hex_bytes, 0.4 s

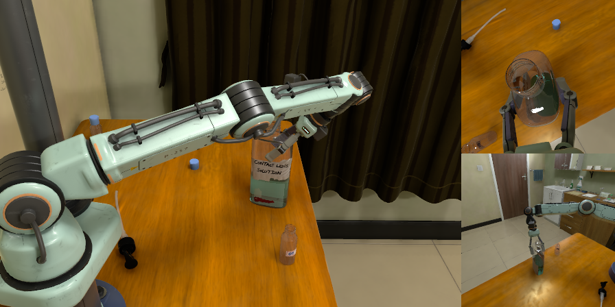R 95 459 739, -64 74 19, 28 0 96, 48. Camera 1350, 0 54 84, 100 -1 0

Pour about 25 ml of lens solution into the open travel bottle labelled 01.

7F87FF80280080080094F
